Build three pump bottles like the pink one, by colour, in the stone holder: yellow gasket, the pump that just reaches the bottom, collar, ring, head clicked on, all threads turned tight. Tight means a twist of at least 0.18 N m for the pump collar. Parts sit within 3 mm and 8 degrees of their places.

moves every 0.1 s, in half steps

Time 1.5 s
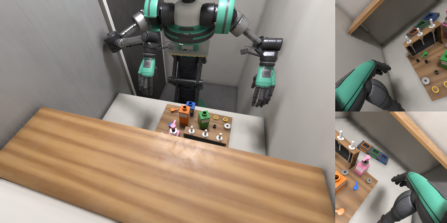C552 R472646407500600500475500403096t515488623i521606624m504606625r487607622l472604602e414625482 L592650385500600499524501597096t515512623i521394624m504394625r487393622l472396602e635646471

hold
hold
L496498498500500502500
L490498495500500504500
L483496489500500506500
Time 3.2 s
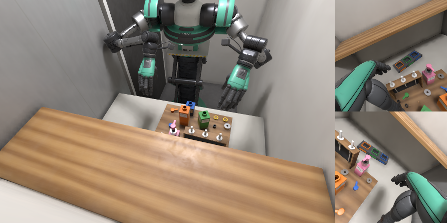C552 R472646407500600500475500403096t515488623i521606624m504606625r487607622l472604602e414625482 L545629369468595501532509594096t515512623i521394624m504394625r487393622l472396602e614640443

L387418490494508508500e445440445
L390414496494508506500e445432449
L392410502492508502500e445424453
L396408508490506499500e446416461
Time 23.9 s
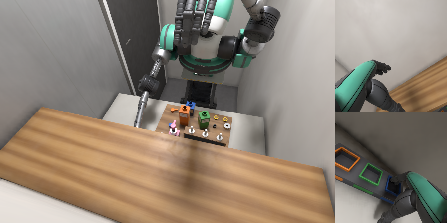C552 R451699308498600492477492403096t515490623i524604625m506605625r490540566l478539559e464657420 L508550341486587452525550583096t515512623i521394624m504394625r487393622l472396602e581578404

R477494495500498497500
R477502495
R483508497500500500500
hold
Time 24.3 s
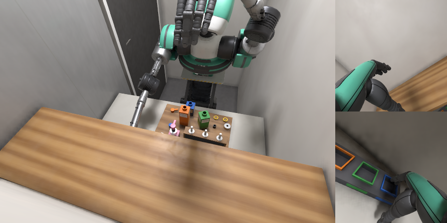C552 R447699307499600493478493403096t515490623i524604625m506605625r490540566l478539559e465653418 L508550341486587452525550583096t515512623i521394624m504394625r487393622l472396602e581578404

hold
R500500500
hold
hold
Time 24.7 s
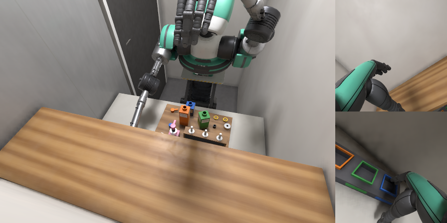C552 R447699307498600493477492403096t515490623i524604625m506605625r490540566l478539559e465653418 L508550341486587452525550583096t515512623i521394624m504394625r487393622l472396602e581578404

R500494500 L500504500e494512492
Re490516502 L499514498e482534478
Re482530503 L498526497e473554468
Re480538502 L497532495502500499500e469562470
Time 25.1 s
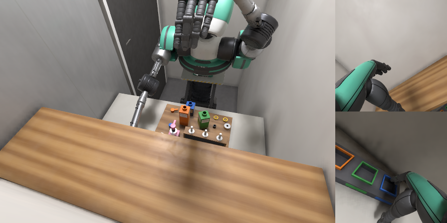C552 R447699307498600492477492403096t515490623i524604625m506605625r490540566l478539559e463656418 L508553341485587452525550583096t515512623i521394624m504394625r487393622l472396602e579584400

Re480540499 L498530497e467560477
R500498500e484534499 L501522502e468552483
R501500502e489524498 L503512508e470540489
R501496502e494510499 L503500508497500500500e477524495
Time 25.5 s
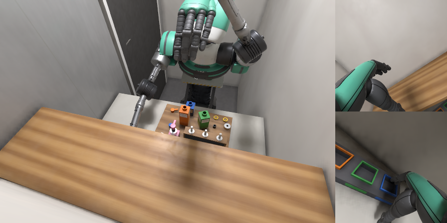C552 R447700307499600492477492403096t515490623i524604625m506605625r490540566l478539559e460663418 L508558340485587453525549583096t515512623i521394624m504394625r487393622l472396602e572595396

L502496506
hold
hold
hold
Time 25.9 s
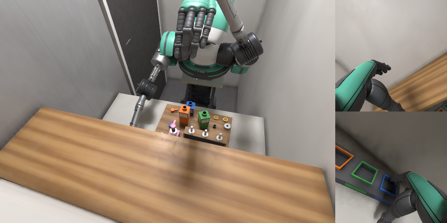C552 R447699307498600492477492403096t515490623i524604625m506605625r490540566l478539559e460663418 L508558341486587452525550583096t515512623i521394624m504394625r487393622l472396602e571597396

R497494500500490500500
R493488500500482500500
R486490500500474500500
R484502502500470500500
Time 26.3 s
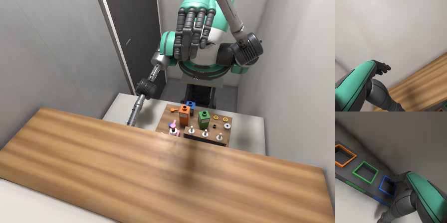C552 R446698307499600492486492401096t515490623i524604625m506605625r490540566l478539559e459661417 L508558341486587452525550583096t515512623i521394624m504394625r487393622l472396602e571597396

R488508501498474501500
R493510500498480501500
R496508501
hold
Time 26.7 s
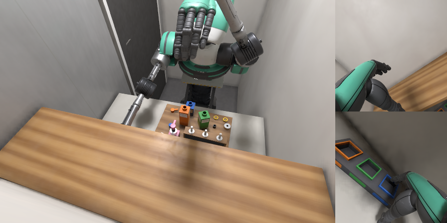C552 R444699307500600492503492400096t515490623i524604625m506605625r490540566l478539559e460659416 L508558341486587452525550583096t515512623i521394624m504394625r487393622l472396602e571597396

hold
R498520501
R498540501502500499500
R500544503
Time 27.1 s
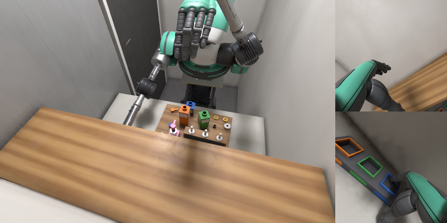C552 R443702307500600492503492400096t515490623i524604625m506605625r490540566l478539559e461659416 L508558341486587452525550583096t515512623i521394624m504394625r487393622l472396602e571597396

R498530504
R489516520
R480504538500498500500
R470498558503490500500
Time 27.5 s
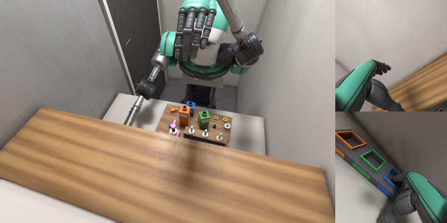C552 R441708311500600493503493400096t515490623i524604625m506605625r490540566l478539559e457665420 L508558341486587452525550583096t515512623i521394624m504394625r487393622l472396602e571597396

R463496565507480500500
R455498571510478500500
R449500577510480500500i499489504
R448502583508486501500i499485506m496494501
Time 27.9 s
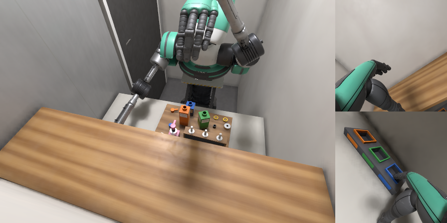C552 R436706322501600497519497402096t515490623i524617619m511611624r490540566l478539559e449670428 L509558340486587452525550583096t515512623i521394624m504394625r487393622l472396602e571597396

R448502583506494501500i499481507m495491501
R448504583506498501500i500477509m494489502
R449504584i500475509m493488502
R451506583i500473509m492487502e460518575
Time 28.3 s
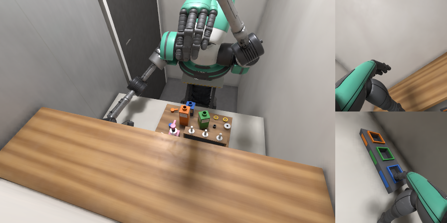C552 R428706337501600498524498403096t515490623i523616620m512610624r490540566l478539559e441675440 L508558340485587452525550583096t515512623i521394624m504394625r487393622l472396602e571597396

R452508585i500471509m492487501e459514578
R451508586i500470508m491487501
R451510586i501469508m491487501
R451510586i501469507m491487501
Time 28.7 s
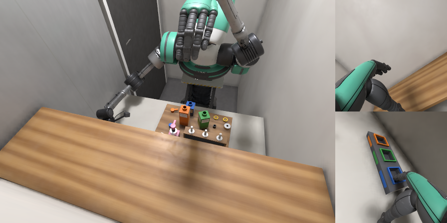C552 R422706351501600498524497403096t515490623i522611622m511607625r490540566l478539559e434678454 L509558340485587452525550583096t515512623i521394624m504394625r487393622l472396602e571597396

R450510589i502469507m490486501
R451510591i502469507m490486501
R453510589m489485501
R457512589506504501500i503473505
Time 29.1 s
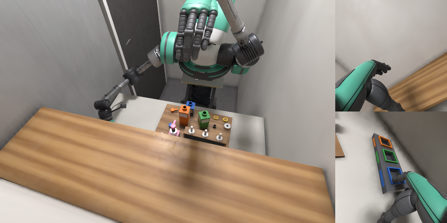C552 R416705364501600497524497403096t515490623i521603625m509607624r490540566l478539559e429678468 L508558340485587452525550583096t515512623i521394624m504394625r487393622l472396602e571597396

R461512591i504477504m490484501
R474512594m491483501
R488512594i504480503
R502512594i504481503m493483501
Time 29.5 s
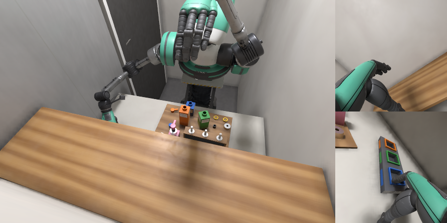C552 R412705379501600497523497403096t515490623i522600626m504606624r490540566l478539559e427675484 L508558340485587452525550583096t515512623i521394624m504394625r487393622l472396602e571597396

R513510591506502501500i504483503m495483501
R519510589i505483503
R523510589i505484503
R526512589m497484501
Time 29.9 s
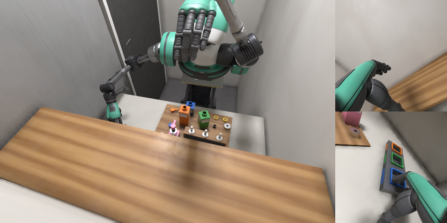C552 R415706397500600497522497402096t515490623i522600626m501603625r490540566l478539559e430676500 L508558340486587452525550583096t515512623i521394624m504394625r487393622l472396602e571597396

R526510589i506485503m498485501
R530510587i506485503
R534510583507496500500i506485503m499486501
R543510575507490500500i506485503m500487501
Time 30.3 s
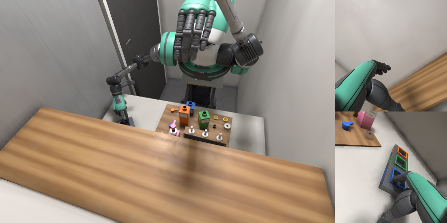C552 R421706411500600497521498402096t515490623i523603625m500602625r490540566l478539559e440682512 L508558340486587452525550583096t515512623i521394624m504394625r487393622l472396602e571597396

R552510566504482499500i506485503m501488501
R560508553504474499500m502489501
R560508543506472498500i508485503m502491501
R544508528506478498500i509486503m503494501
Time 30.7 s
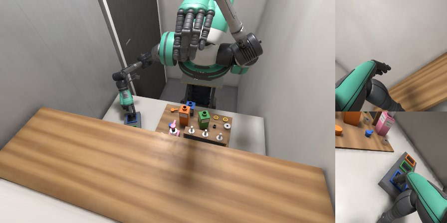C552 R430706419499600498531498405095t515490623i521602625m501597626r490540566l478539559e447685518 L507558341486587452525550583096t515512623i521394624m504394625r487393622l472396602e571597396

Rm502497501
Ri510488503m503500500
R510508510i510489503m503502500
Ri510490502m503504500
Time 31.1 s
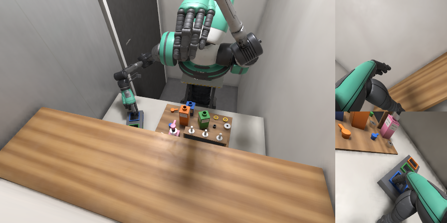C552 R433706421499600498535499406092t515490623i522600626m505595627r490540566l478539559e447685519 L507558341486587452525550583096t515512623i521394624m504394625r487393622l472396602e571597396

Ri510491502m501507499
Ri509493501m500507499
Ri509496501
Ri508497500m500503499
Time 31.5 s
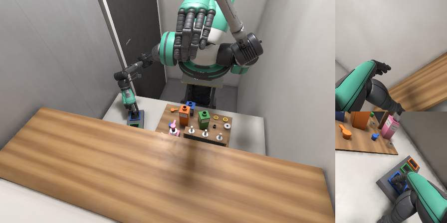C552 R433706421500600498536499407095t515490623i525597627m506603626r490540566l478539559e447685518 L508558341486587452525550583096t515512623i521394624m504394625r487393622l472396602e571597396

Ri507499500
Ri506500500
Ri506501499
Ri505502499
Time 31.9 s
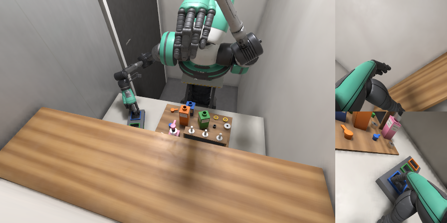C552 R434706422500600499537499407096t515490623i528600626m506604625r490540566l478539559e447685519 L508558341486587452525550583096t515512623i521394624m504394625r487393622l472396602e571597396

hold
Ri503502499
hold
Ri501502499
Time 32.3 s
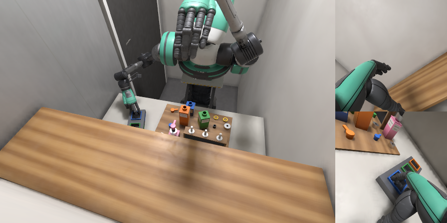C552 R434707422500600500538500407096t515490623i529602625m506604625r490540566l478539559e447685519 L508558341486587452525550583096t515512623i521394624m504394625r487393622l472396602e571597396

hold
R503502505500494500500i500502499
R509500513500484500500i499502499
R510500517500474500500i498500500
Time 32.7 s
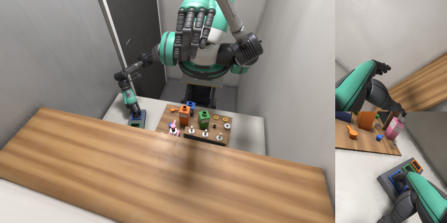C552 R434707423500600500542500409096t515490623i526605624m506604625r490540566l478539559e447685519 L508558341486587452525550583096t515512623i521394624m504394625r487393622l472396602e571597396

R508500514500466500500i499497501
R508498511500460500500i502493502
R514498512499458498500i503489503
R519498513500458497500i505487504
